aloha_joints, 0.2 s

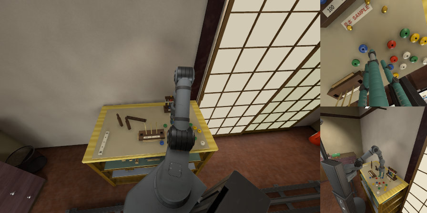R joints 55 -8 48 112 -6 23 -25, 386 -385 72, 0 0 -100, -46 -89 0, 48. Torso joints 829. Base. Camera 2 116 867, 54 -46 -70, -65 -76 0
[0.962, -0.140, 0.831, 1.962, -0.109, 0.401, -0.440, 0.38, 0.829, 0.000, 0.000, 0.000]

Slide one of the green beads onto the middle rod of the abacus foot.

[0.933, -0.109, 0.832, 1.967, -0.108, 0.394, -0.283, 0.38, 0.829, 0.000, 0.000, 0.000]
